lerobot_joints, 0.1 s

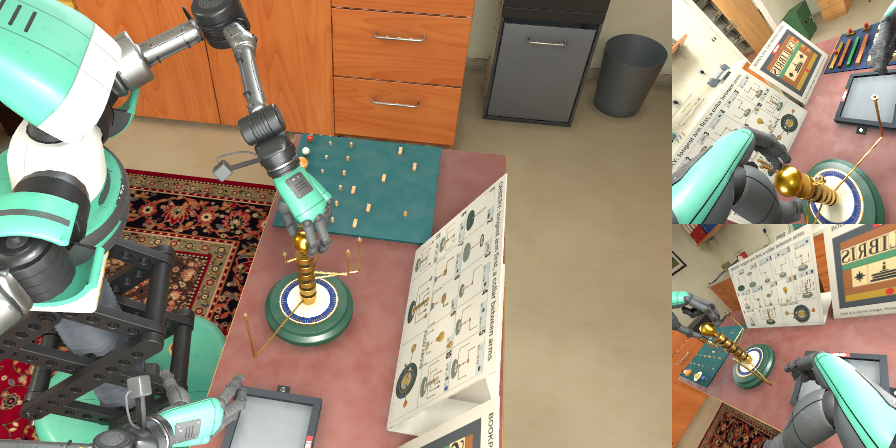R joints 107 133 -106 127 -45 59 -173, 296 -336 924, -9 88 -48, 96 -5 -27, 96, tips 15 -12 123, 21 106 124, 4 106 125, -13 107 122, -28 104 102. L joints 118 24 -97 106 83 -55 37, 469 -98 973, 1 0 -100, -62 78 0, 44, tips 15 -17 124, 24 -76 125, 6 -76 126, -10 -41 63, -22 -40 57. Torso joints 189. Base. Camera 493 -869 1869, 3 67 -74, 100 -7 -2
{"right_j1.pos": 106.6, "right_j2.pos": 133.4, "right_j3.pos": -106.4, "right_j4.pos": 127.5, "right_j5.pos": -44.6, "right_j6.pos": 58.6, "right_j7.pos": -172.7, "right_grip.pos": 100, "right_thumb_x.pos": 15.0, "right_thumb_y.pos": -12.1, "right_thumb_z.pos": 123.1, "right_index_x.pos": 21.1, "right_index_y.pos": 105.7, "right_index_z.pos": 124.2, "right_middle_x.pos": 4.0, "right_middle_y.pos": 106.3, "right_middle_z.pos": 125.3, "right_ring_x.pos": -12.5, "right_ring_y.pos": 106.7, "right_ring_z.pos": 121.6, "right_little_x.pos": -28.1, "right_little_y.pos": 104.4, "right_little_z.pos": 102.2, "left_j1.pos": 118.1, "left_j2.pos": 23.8, "left_j3.pos": -96.8, "left_j4.pos": 106.0, "left_j5.pos": 83.2, "left_j6.pos": -54.5, "left_j7.pos": 36.8, "left_grip.pos": 46, "left_thumb_x.pos": 15.2, "left_thumb_y.pos": -16.9, "left_thumb_z.pos": 124.3, "left_index_x.pos": 23.8, "left_index_y.pos": -75.8, "left_index_z.pos": 125.1, "left_middle_x.pos": 5.7, "left_middle_y.pos": -76.4, "left_middle_z.pos": 125.6, "left_ring_x.pos": -10.1, "left_ring_y.pos": -40.7, "left_ring_z.pos": 62.8, "left_little_x.pos": -22.0, "left_little_y.pos": -40.0, "left_little_z.pos": 57.3, "t1.pos": 188.9, "forward.pos": 0.0, "left.pos": 0.0, "turn_left.pos": 0.0}

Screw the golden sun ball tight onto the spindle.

{"right_j1.pos": 106.5, "right_j2.pos": 133.3, "right_j3.pos": -106.6, "right_j4.pos": 127.3, "right_j5.pos": -44.7, "right_j6.pos": 58.4, "right_j7.pos": -172.8, "right_grip.pos": 100, "right_thumb_x.pos": 14.9, "right_thumb_y.pos": -12.0, "right_thumb_z.pos": 123.1, "right_index_x.pos": 21.1, "right_index_y.pos": 105.6, "right_index_z.pos": 124.3, "right_middle_x.pos": 3.9, "right_middle_y.pos": 106.3, "right_middle_z.pos": 125.3, "right_ring_x.pos": -12.6, "right_ring_y.pos": 106.7, "right_ring_z.pos": 121.6, "right_little_x.pos": -28.2, "right_little_y.pos": 104.3, "right_little_z.pos": 102.2, "left_j1.pos": 123.5, "left_j2.pos": 18.4, "left_j3.pos": -100.5, "left_j4.pos": 108.2, "left_j5.pos": 73.5, "left_j6.pos": -64.7, "left_j7.pos": 70.7, "left_grip.pos": 47, "left_thumb_x.pos": 15.4, "left_thumb_y.pos": -16.6, "left_thumb_z.pos": 124.3, "left_index_x.pos": 23.5, "left_index_y.pos": -75.5, "left_index_z.pos": 125.0, "left_middle_x.pos": 5.7, "left_middle_y.pos": -76.5, "left_middle_z.pos": 125.5, "left_ring_x.pos": -10.1, "left_ring_y.pos": -40.7, "left_ring_z.pos": 64.8, "left_little_x.pos": -21.6, "left_little_y.pos": -39.7, "left_little_z.pos": 58.1, "t1.pos": 189.9, "forward.pos": 0.0, "left.pos": 0.1, "turn_left.pos": 0.0}
